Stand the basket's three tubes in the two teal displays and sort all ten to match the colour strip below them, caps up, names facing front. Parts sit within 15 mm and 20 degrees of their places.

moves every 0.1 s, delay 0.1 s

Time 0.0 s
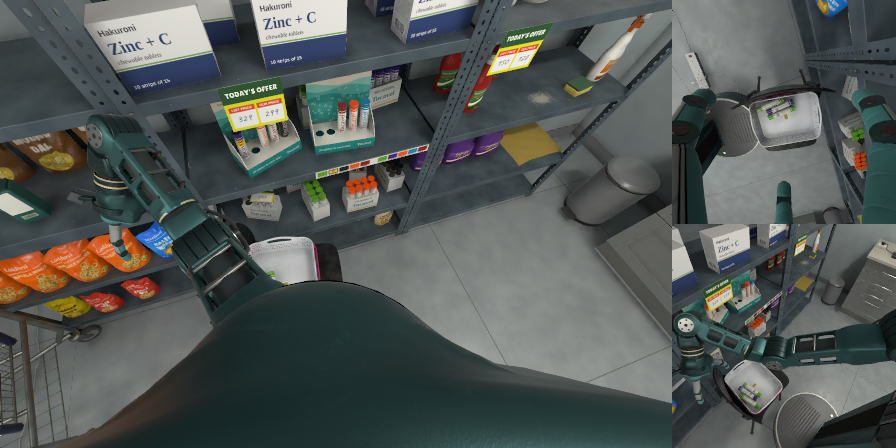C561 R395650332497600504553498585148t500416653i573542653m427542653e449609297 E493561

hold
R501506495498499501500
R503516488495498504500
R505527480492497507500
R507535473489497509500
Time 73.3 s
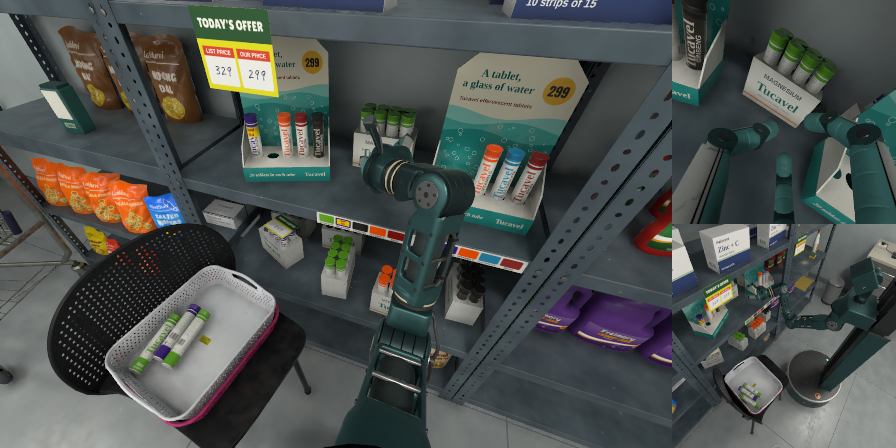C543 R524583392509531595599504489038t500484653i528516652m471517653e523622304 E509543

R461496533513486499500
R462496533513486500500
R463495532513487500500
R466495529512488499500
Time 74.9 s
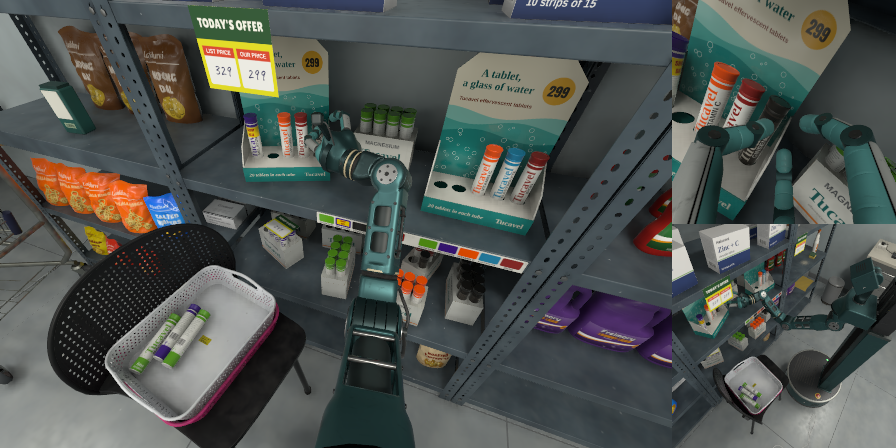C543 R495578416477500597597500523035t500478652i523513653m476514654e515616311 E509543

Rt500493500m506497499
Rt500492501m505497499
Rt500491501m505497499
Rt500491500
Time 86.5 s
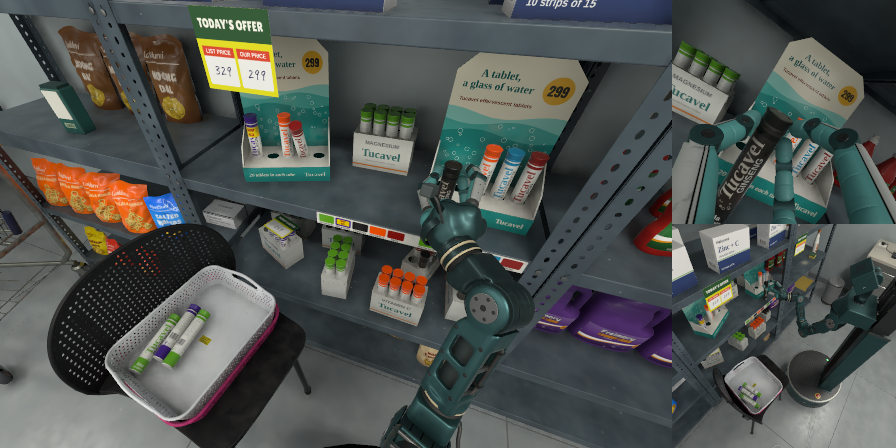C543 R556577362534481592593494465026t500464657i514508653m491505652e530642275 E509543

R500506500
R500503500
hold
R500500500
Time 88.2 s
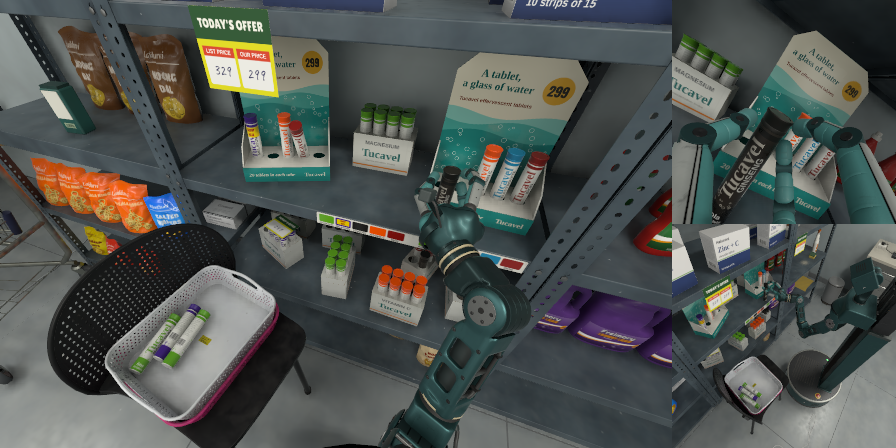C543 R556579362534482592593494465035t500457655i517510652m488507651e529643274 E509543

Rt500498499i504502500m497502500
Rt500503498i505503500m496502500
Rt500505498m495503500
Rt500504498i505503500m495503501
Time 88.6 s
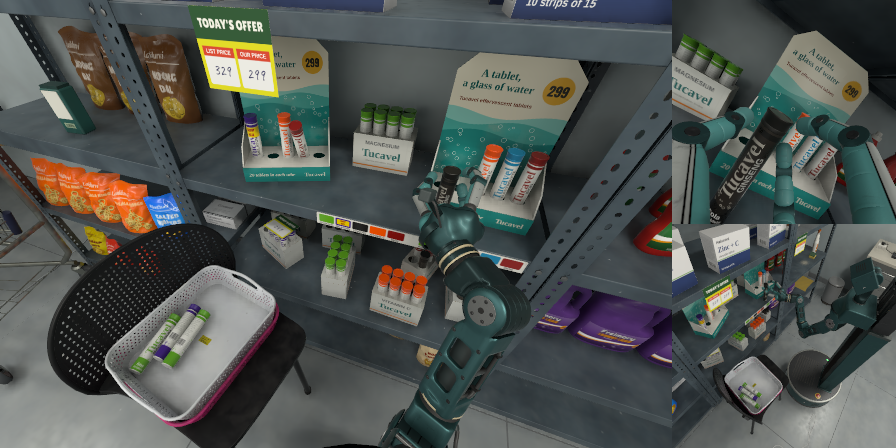C543 R556579362534482592593494465042t500457653i522513652m483510651e529643274 E509543

Rm495503501
hold
hold
R498501493
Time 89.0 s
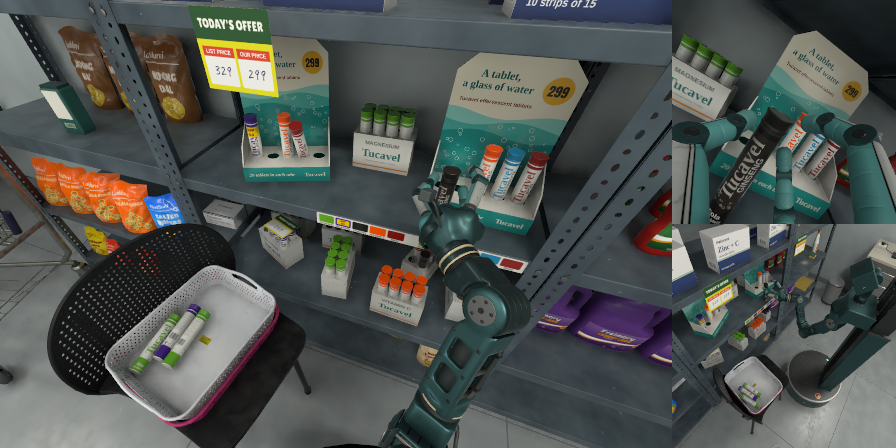C543 R556579362534482592593494465047t500459652i525515652m479512652e529643274 E509543

R496502485
R493504477499501501500
R490504475497502503500
R491501484493503506500
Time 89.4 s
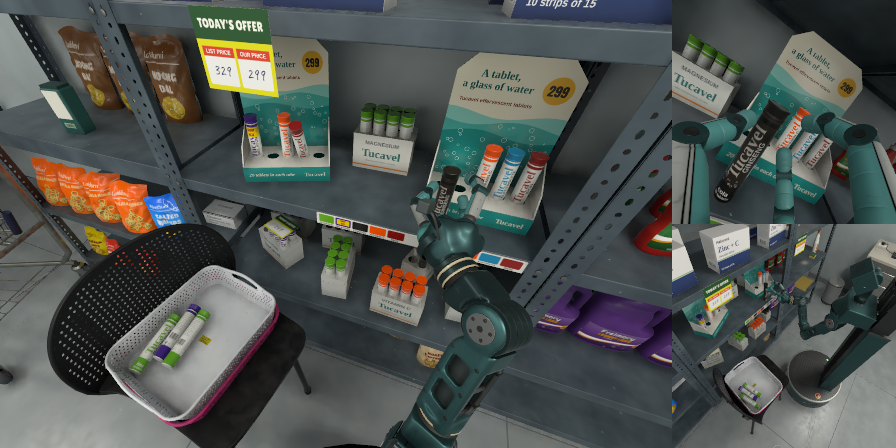C543 R554581355535483592593495464047t500459652i526515652m478513652e527645270 E509543

R493497496491505508500
R496497502492505507500
R498498501494504505500
R499498500496502503500
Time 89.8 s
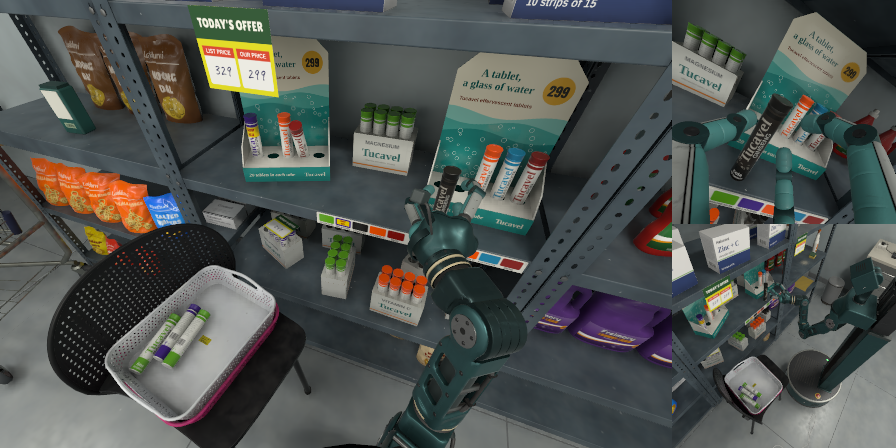C543 R552580353542499591591500458047t500459652i526515652m478513652e528643274 E509543

hold
hold
hold
R503500508
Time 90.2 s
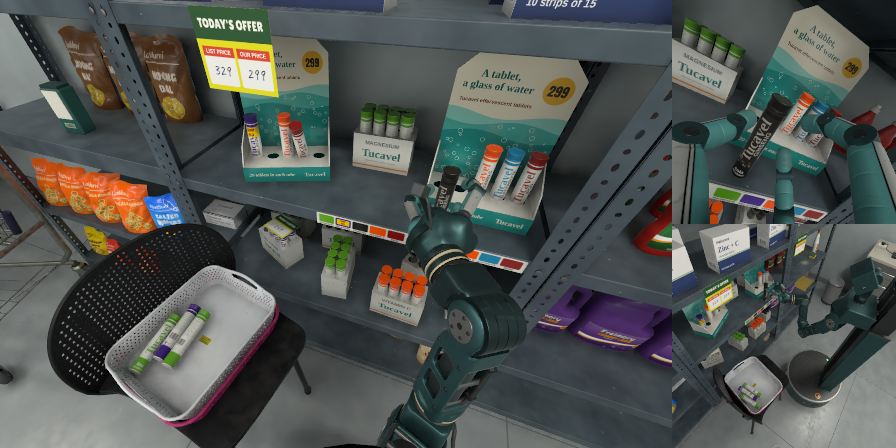C543 R551580353543500590590500457047t500459652i526515652m478513652e529642275 E509543

R506499515
R507499516
R507500514
R506500512
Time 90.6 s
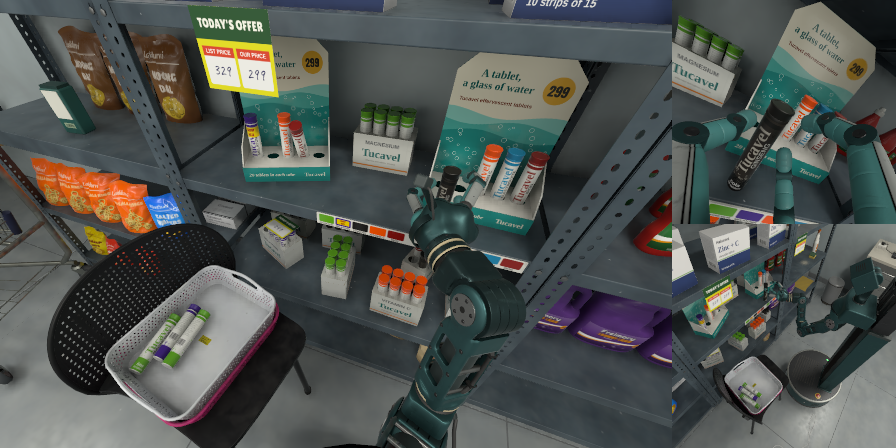C543 R554580358543500590590500457047t500459652i526515652m478513652e529641278 E509543

R505500511
R503500507
hold
hold
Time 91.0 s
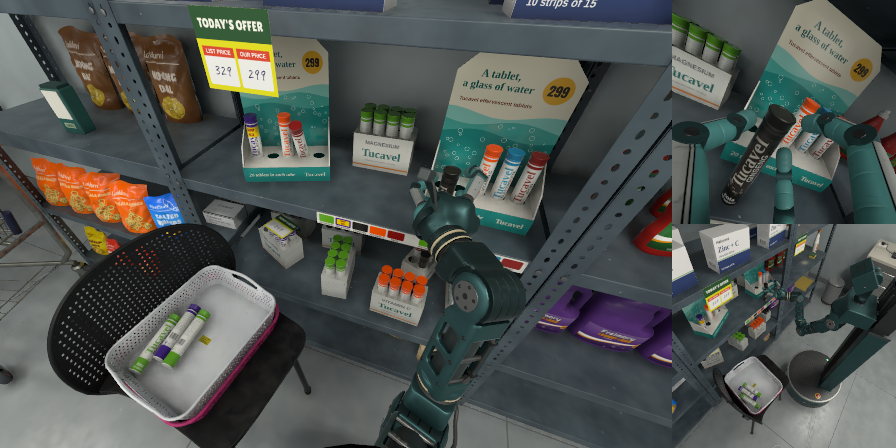C543 R556580362543500590590500457047t500459652i526515652m478513652e530639279 E509543

hold
R500500500t500504502i497498501m503498501
Rt500505502
Rt500506501i497498501m503498501
Rt500506501i497498501m503498501
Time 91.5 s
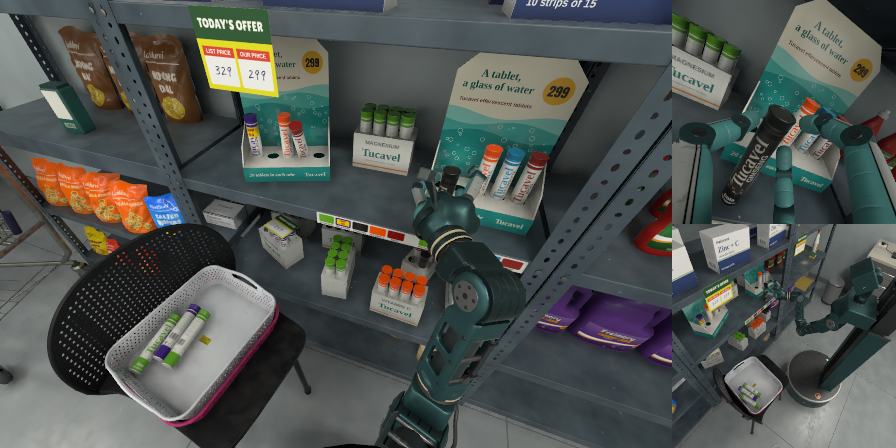C543 R556580362543500590590500457040t500464654i523513653m481511653e530639280 E509543

Rt500506501i496498501m503498501
Rt500506501i496498500m504498500
Rt500506501i495497499m505497499
Ri494496498m505497499
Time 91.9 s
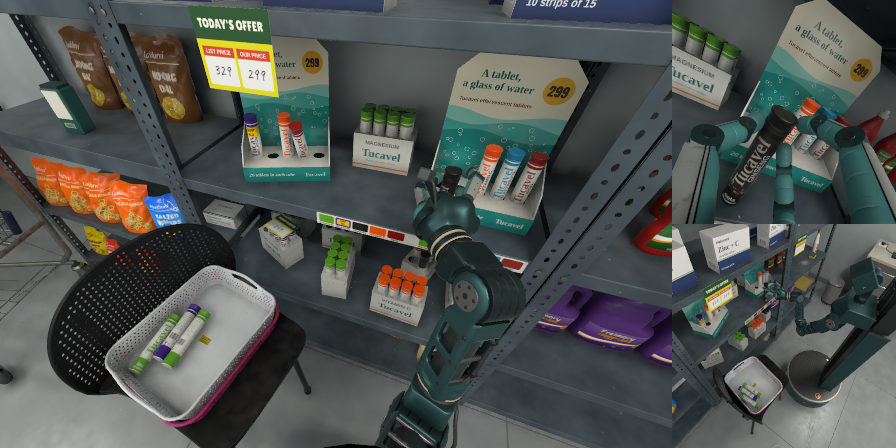C543 R556580362543500590590500457034t500468656i521512654m483510654e530639280 E509543

Rt500507500m505497499
Rt500509499i496497499
Ri497498499m504498499
hold
R500498500t500508498m503497498
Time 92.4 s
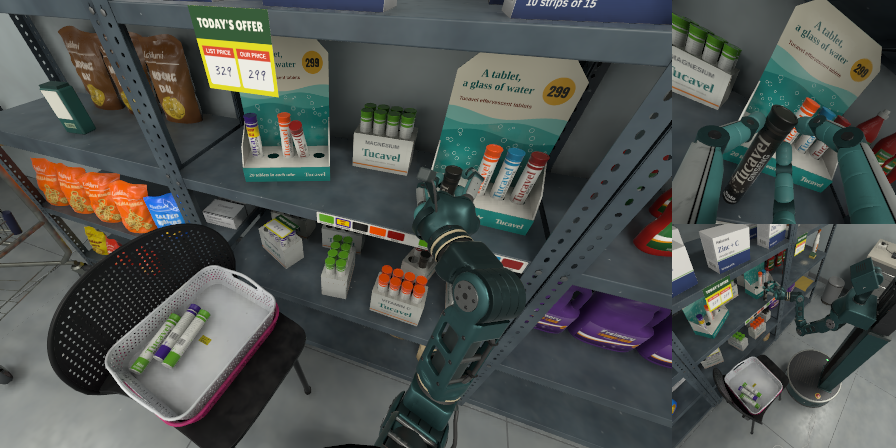C543 R556580362543500590590500457032t500469657i520511654m484509655e530639280 E509543

R500490500
R500481501501499500500
R500475506503495499500
R501473512504491497500
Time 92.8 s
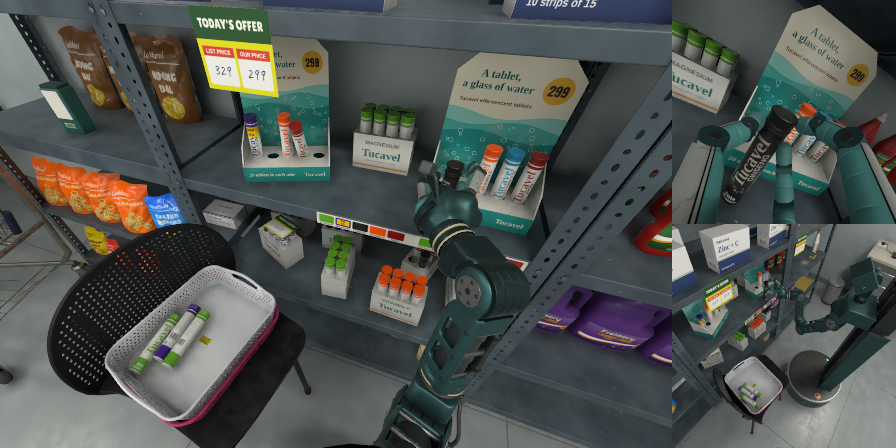C543 R556576362542500591591500458032t500469657i520511654m484509655e532637282 E509543

R504478518505488495500
R507486524506486495500
R510494529507486495500
R513498530507486495500
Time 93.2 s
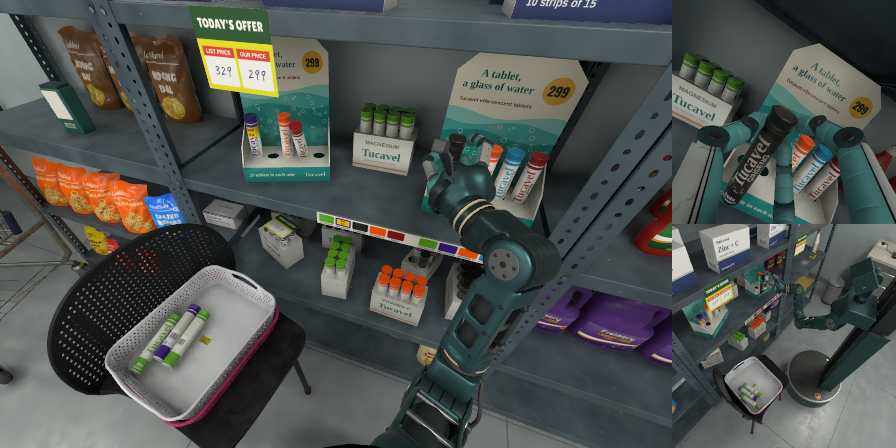C543 R557566372523490597597496476032t500469657i520511654m484509655e541629288 E509543

R513500528506487496500
R511501524505489496500
R507506517504493497500
R503510509
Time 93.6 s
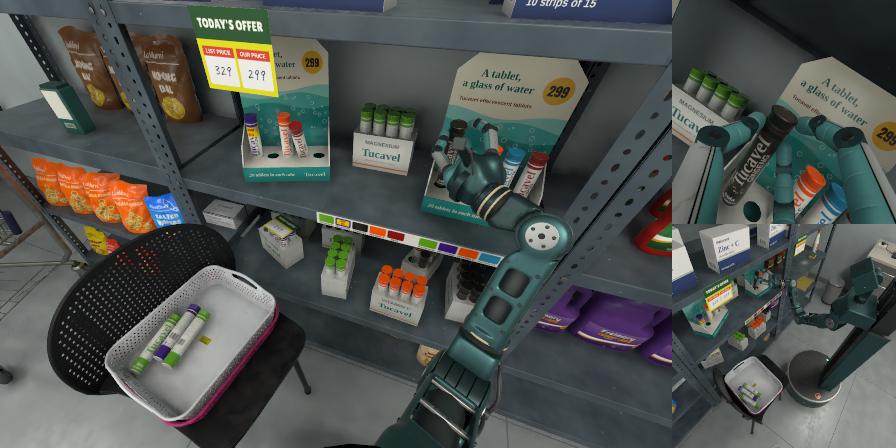C543 R562566383505481598599492493032t500469657i520511654m484509655e545623291 E509543

R501508503
hold
hold
hold
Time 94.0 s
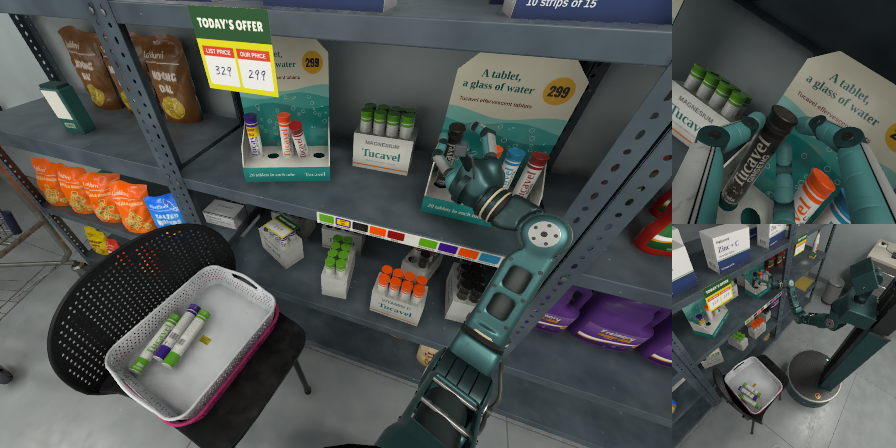C543 R562569385504480598599491494032t500469657i520511654m484509655e545623290 E509543

R499499498501499500500
R498498496502499500500
R499500497502500500500
R500501499
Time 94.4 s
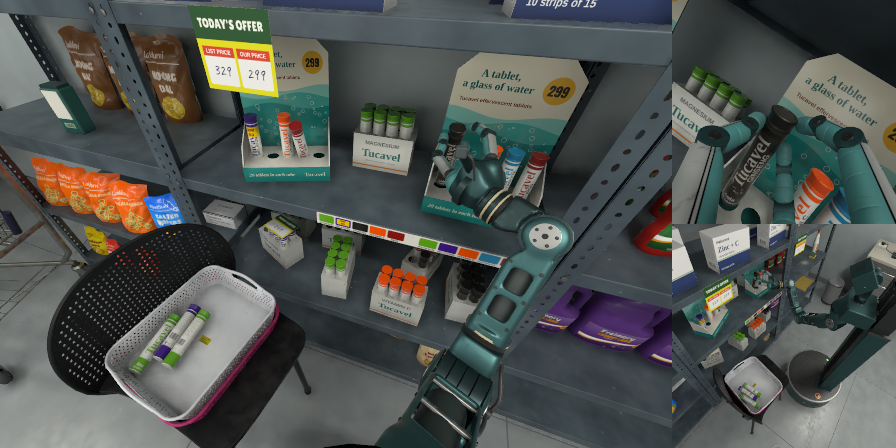C543 R562569384503478597599491494032t500469657i520511654m484509655e545624290 E509543

R500503501
R500504501
R500503500
R500502500
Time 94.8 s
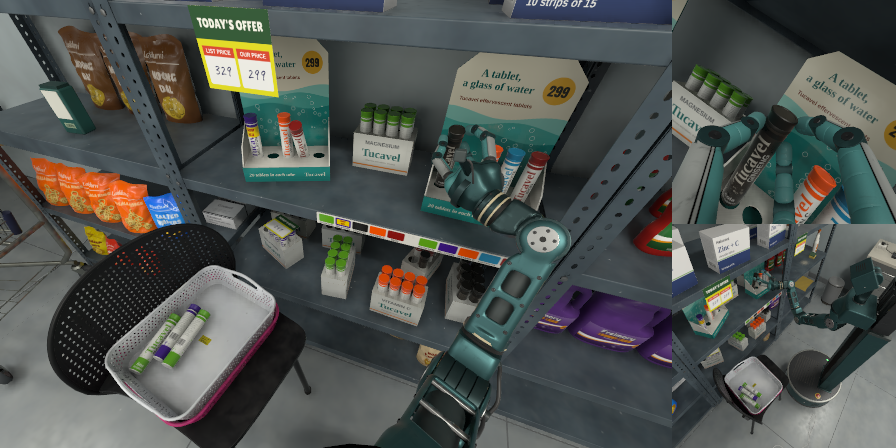C543 R562570384503477597599491494032t500469657i520511654m484509655e544625289 E509543

R500502499
R499502498
R499504499
R500506501
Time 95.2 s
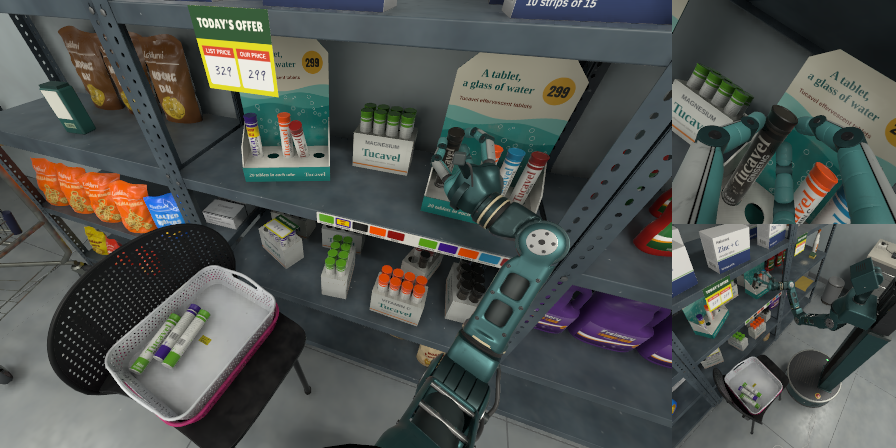C543 R562571383503477597599491494032t500469657i520511654m484509655e544625289 E509543

R501505501
hold
R500500500
hold
R500500501
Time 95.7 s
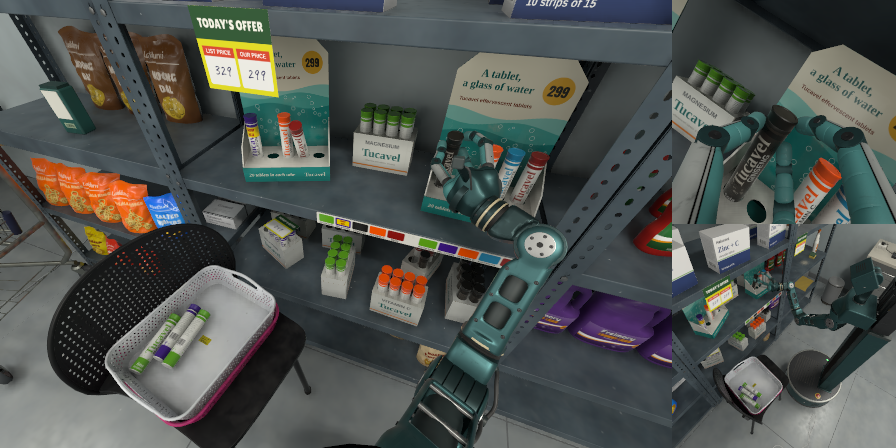C543 R562573384503477597599491494032t500469657i520511654m484509655e544626288 E509543

R501505502498500501500
R502510504496499502500
R502510506494499503500
R503507507493500504500
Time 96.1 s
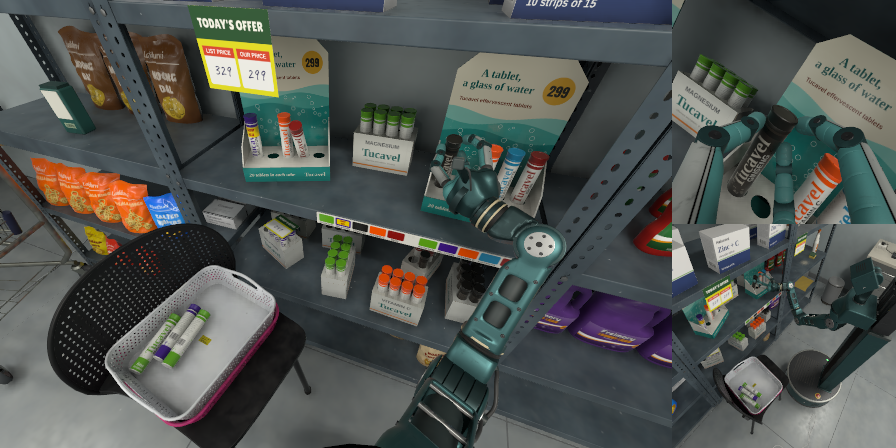C543 R563576385503482598600493496032t500469657i520511654m484509655e544626288 E509543

R502504506494500503500
R502503505495500502500
hold
hold
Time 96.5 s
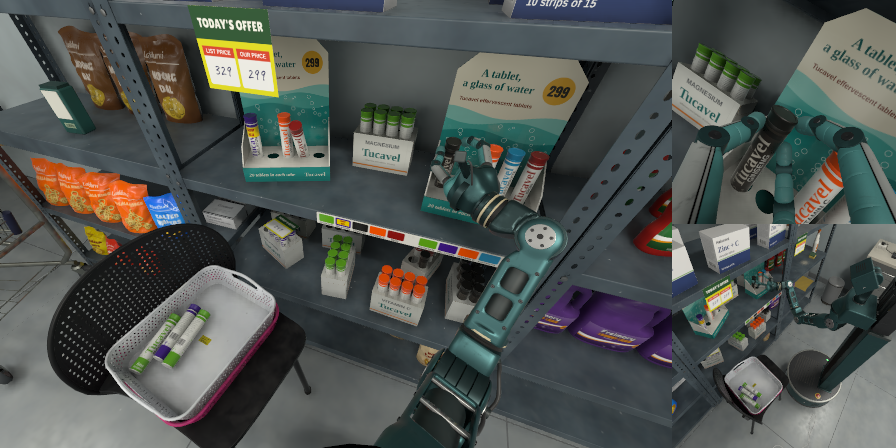C543 R564578388504490599600497496032t500469657i520511654m484509655e545624290 E509543

hold
Rt500495499i499500500m497502500
R500500500t500496499
Rt500496498m497502499
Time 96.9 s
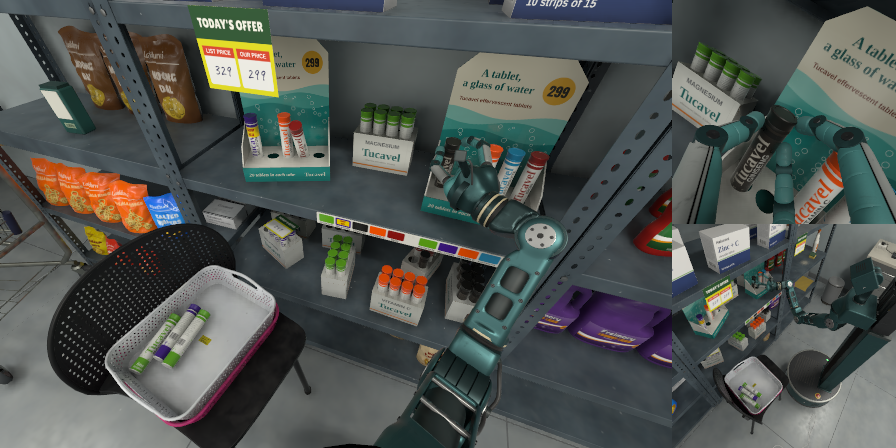C543 R564578388504490599600497496035t500465657i519511654m482510654e545624290 E509543

Rt500495499i501500500m497502500
Rt500495499m499501499
Rt500496498i502501499m501500498
Rt500499498i503502499
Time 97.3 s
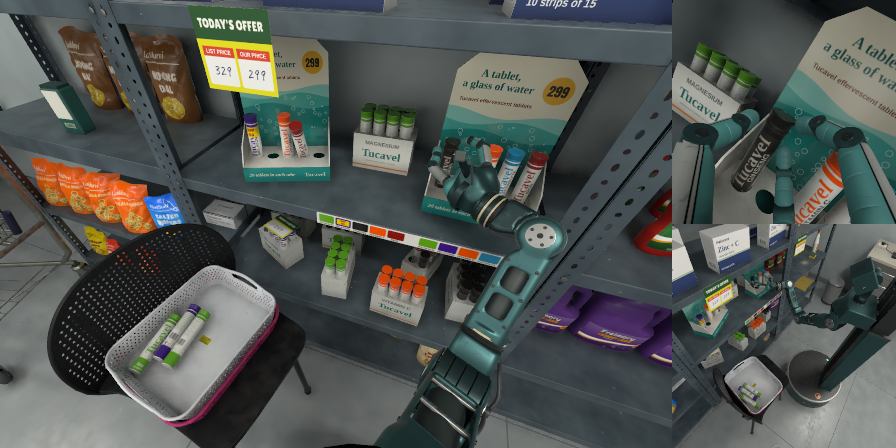C543 R564578388504490599600497496040t500460655i520511654m480512654e545624290 E509543

Rt500502498
Rt500503499i501501499
hold
hold
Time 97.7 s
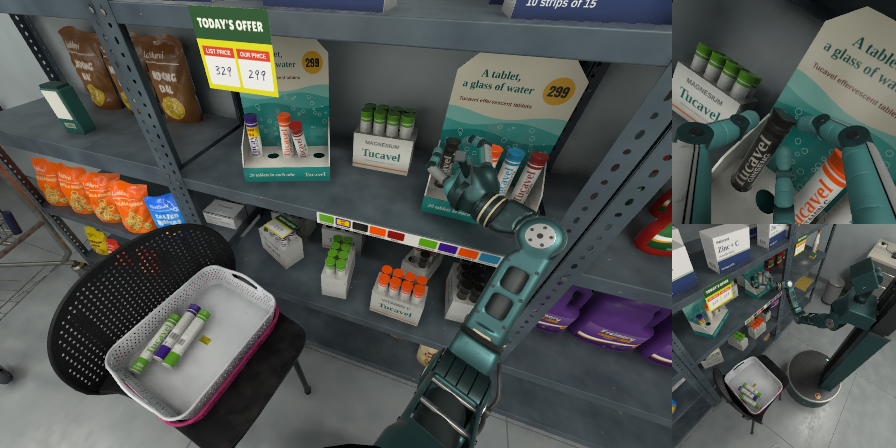C543 R564578388504490599600497496040t500462653i522513653m481511652e545624290 E509543

hold
R500501490
R498502480
R492502476
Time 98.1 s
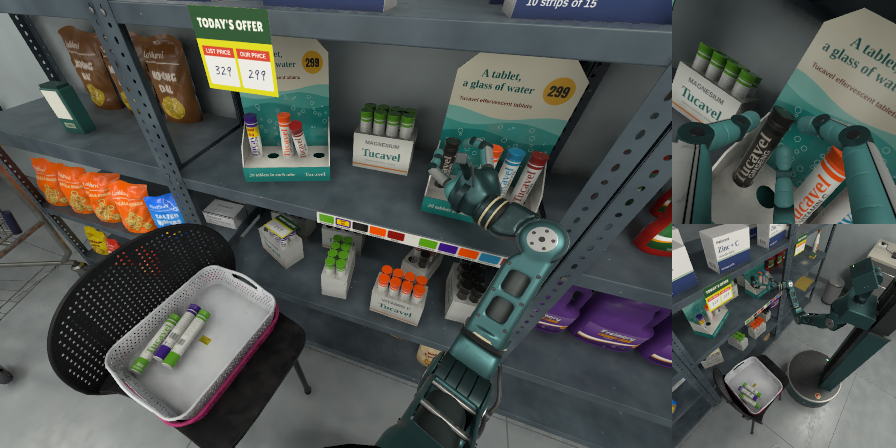C543 R564578385504490599600497496040t500463653i522513653m481511652e545624289 E509543

R485502481499498500500
R472502498498496500500
R460500515498494500500
R454499524498494501500
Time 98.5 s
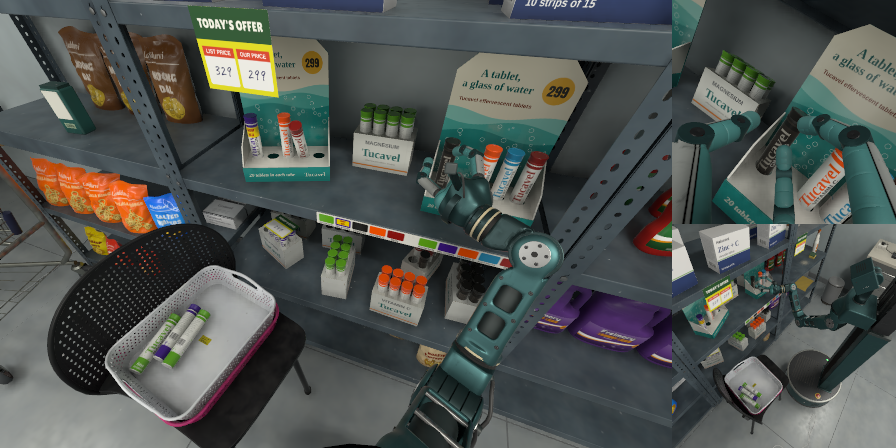C543 R554579381500492600600497500040t500463653i522513653m481511652e542629286 E509543

R453499525499494501500
R454499524499493500500
R454500524498493500500
R454500525498494500500
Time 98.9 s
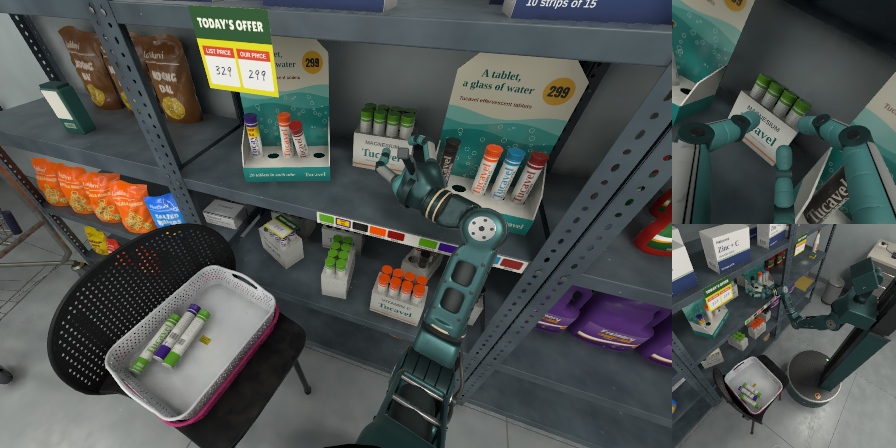C543 R534579391490494599600498509040t500463653i522513653m481511652e534628294 E509543

R454499525498494500500
R454499524498493500500
R454499524498493501500
R454499524498494501500
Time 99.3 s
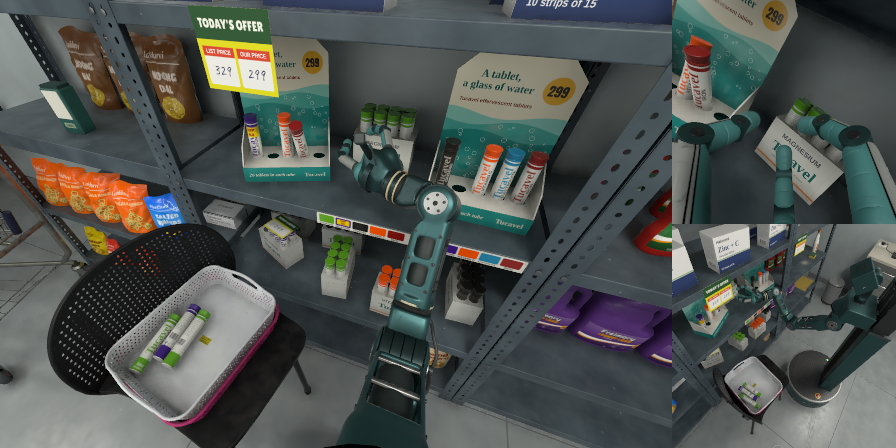C543 R514579402481497598598498519040t500463653i522513653m481511652e526624301 E509543

R454500524498494500500
R456500523498494500500
R459499521498494500500
R468499516499495500500
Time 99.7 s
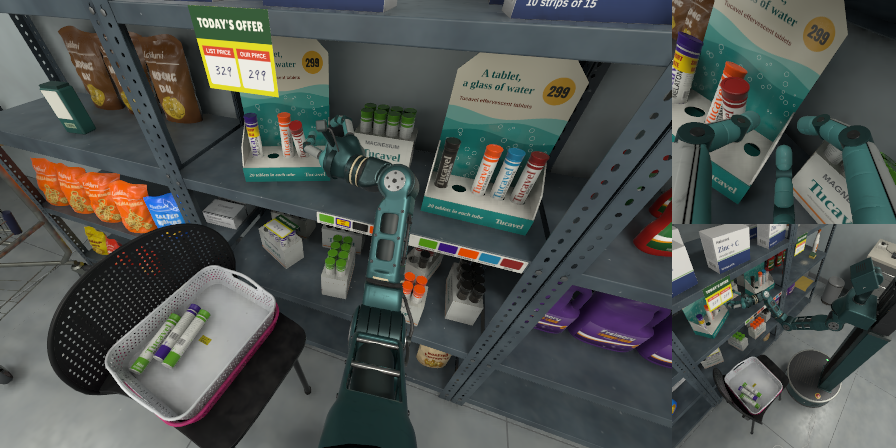C543 R494579412472500596596500528040t500463653i522513653m481511652e517619309 E509543

R478500511499497500500
R490500506
R497499502
hold
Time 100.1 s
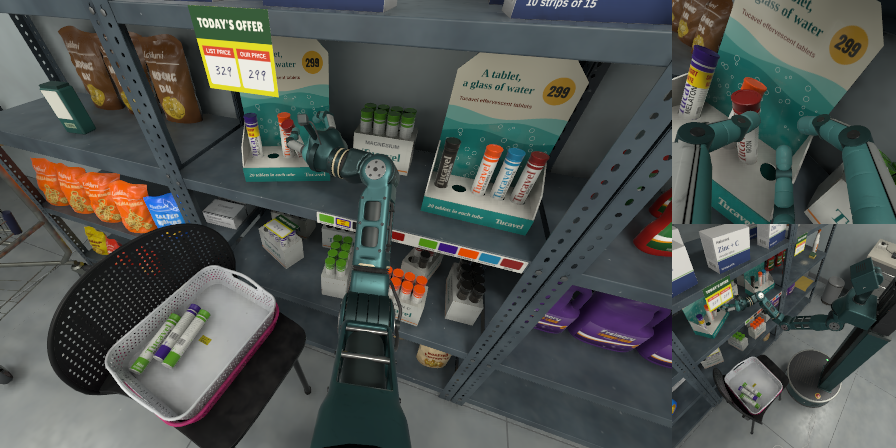C543 R486579417469501595595500531039t500463653i522513653m481511652e512614313 E509543

hold
Rt500497500i497498500m503498501
hold
Rt500496499m503498500
hold
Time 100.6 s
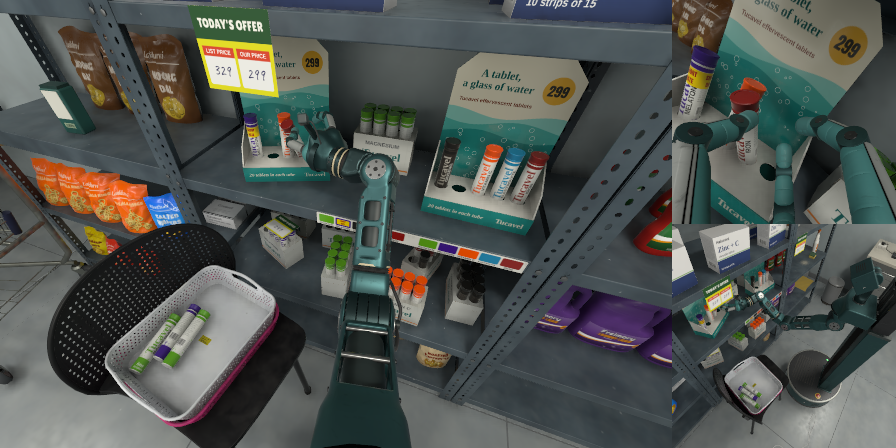C543 R486579417469501595595500531037t500461653i519511653m483510653e512614313 E509543

Rt500499500
hold
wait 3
R498501498503499498500
R497502496505499496500
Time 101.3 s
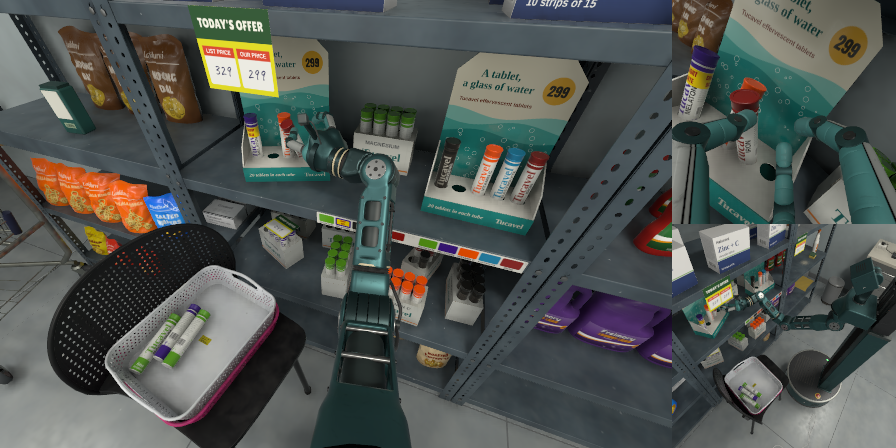C543 R486579417469501595595500531037t500459653i519511653m484509652e512614313 E509543

R495503494507499493500
R494503493510498491500
R493504492511498490500
R493504492511498489500
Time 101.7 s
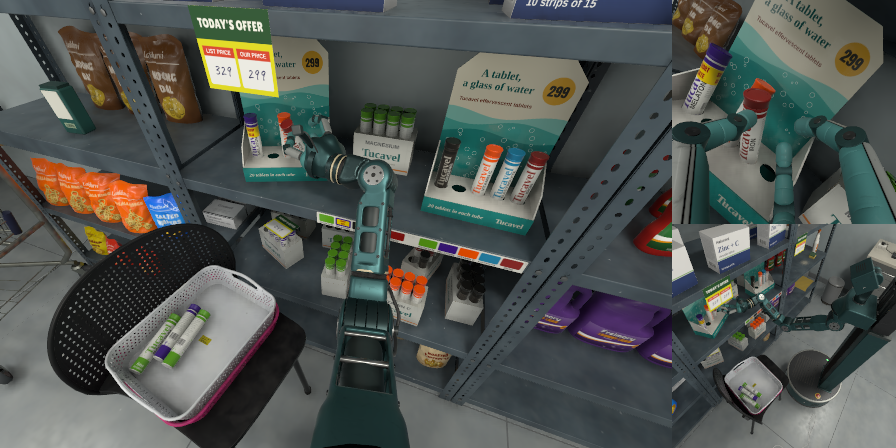C543 R484580414466492594593485533037t500459653i519511653m484509652e512618310 E509543

R494504492510498490500
R494503493510499491500
R495502494508499493500
R497502496505499495500
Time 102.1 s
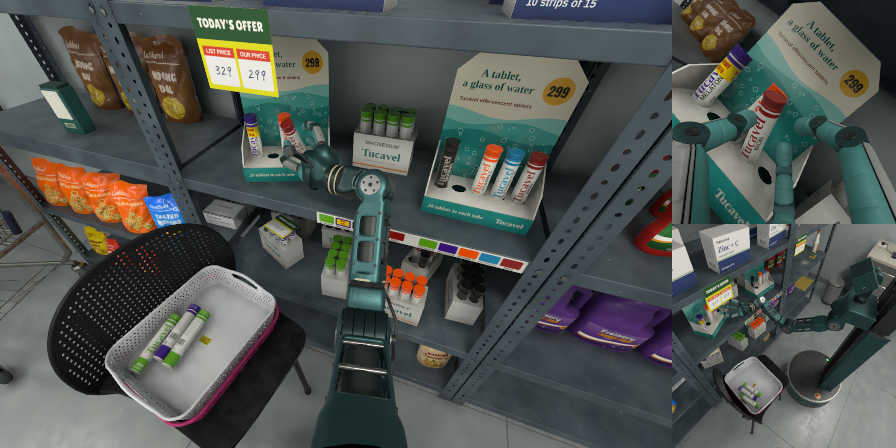C543 R481581410462483591589467531037t500459653i519511653m484509652e511621308 E509543

R499501498
hold
hold
Rt500498500
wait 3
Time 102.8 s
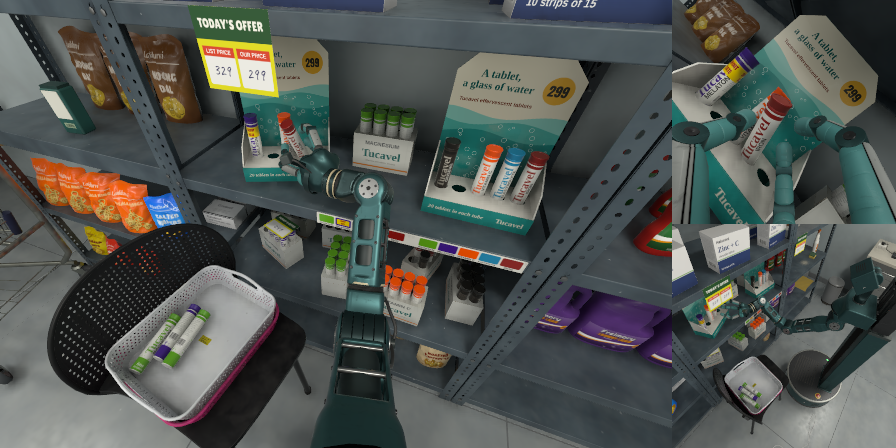C543 R480581410461482590588463530038t500457653i519511653m484509652e511621308 E509543

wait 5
R497497508
R493495516499500500500
R492496518
R494497516
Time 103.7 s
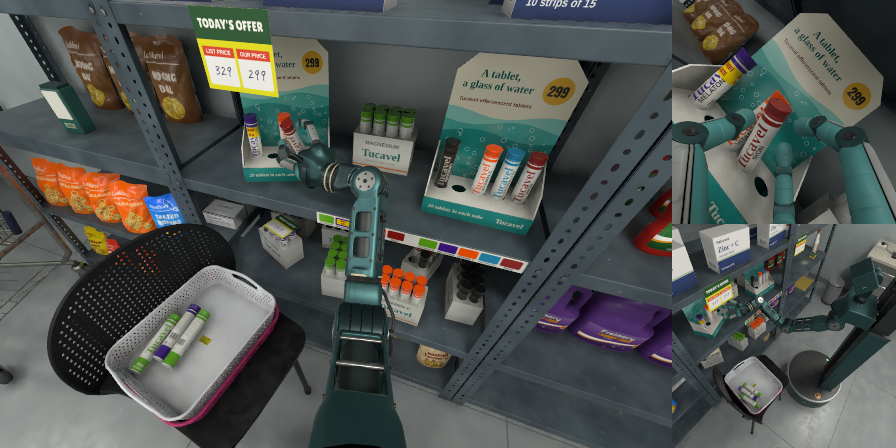C543 R478580414461483590588464531038t500457653i519511653m484509652e510618310 E509543

R495497513
R495498511
R496498507
hold
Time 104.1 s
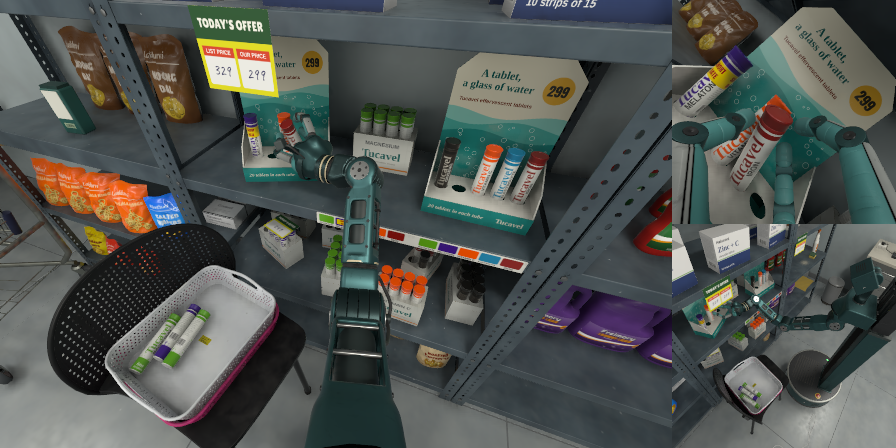C543 R476579420461483591588464531038t500457653i519511653m484509652e509613314 E509543

hold
hold
Rt500504502i496498500m503498500
Rt500505501
Rt500506501i496498500m503498500
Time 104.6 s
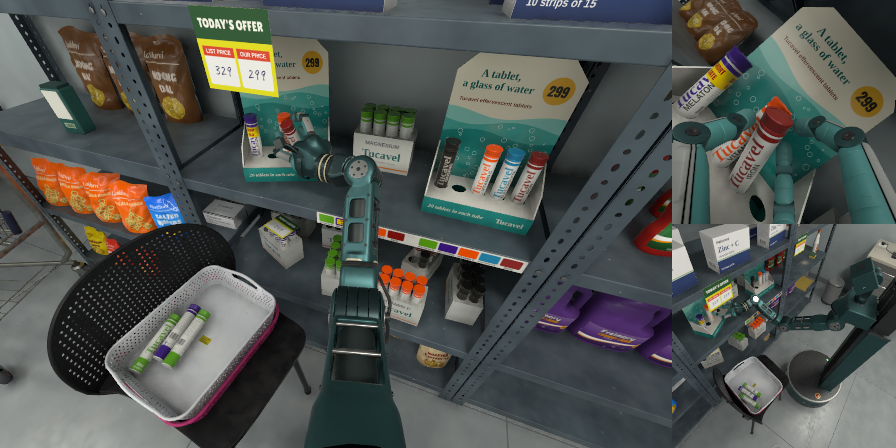C543 R476579420461483591588464531035t500459654i517510653m486508653e508612314 E509543

Rt500506501m503498500
Rt500506501
Rt500506501m503498500
Rt500506501i498499499m504498499
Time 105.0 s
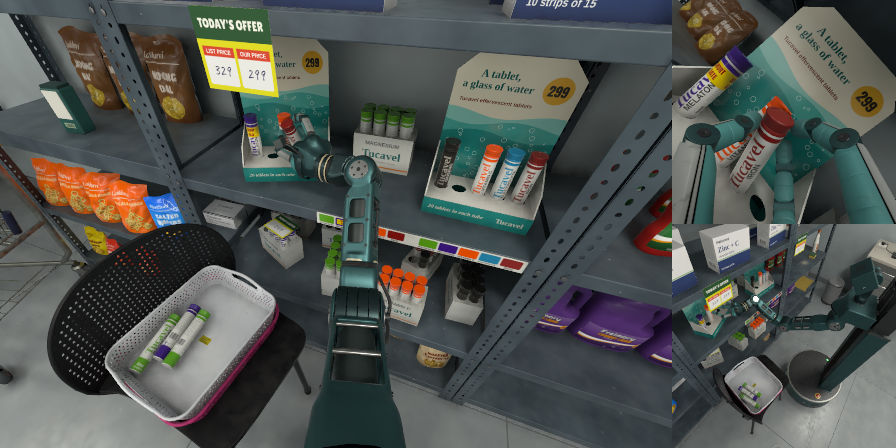C543 R476579420461483591588464531028t500465655i515509653m488507653e508612314 E509543

Ri497498499m505497498
Rt500507500i496498498m506496497
Rt500508499i496498498m507496496
hold
